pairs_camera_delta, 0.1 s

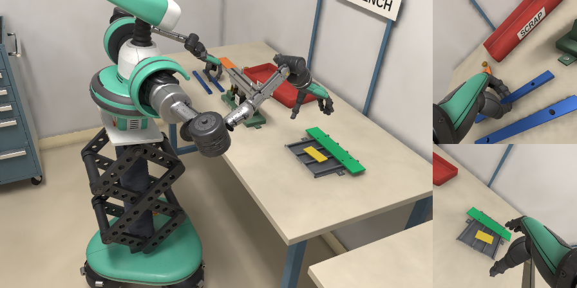R 305 -105 1325, -2 81 59, 92 -22 34, 96, tips 15 -12 123, 21 106 124, 4 106 125, -13 107 122, -28 104 102. L -14 -320 1964, -2 81 59, -92 22 -33, 13, tips 15 -32 124, 23 -59 126, 6 -60 125, -10 -42 56, -22 -42 51. Base. Camera 1750, 2 -81 -58

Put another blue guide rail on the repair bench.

R: position x=+0 y=+0 z=+0 | L: position x=+0 y=+1 z=+1 rotation rx=+0.0 ry=-0.1 rz=+0.1 grip=-13 thumb thumb_x=+0 thumb_y=+1 thumb_z=+0 index index_x=+0 index_y=+1 index_z=+0 middle middle_x=+0 middle_y=+1 middle_z=+0 ring ring_x=+0 ring_y=+0 ring_z=+0 little little_x=+1 little_y=+0 little_z=+0 | base forward=+0 left=+0 turn_left=+0.0
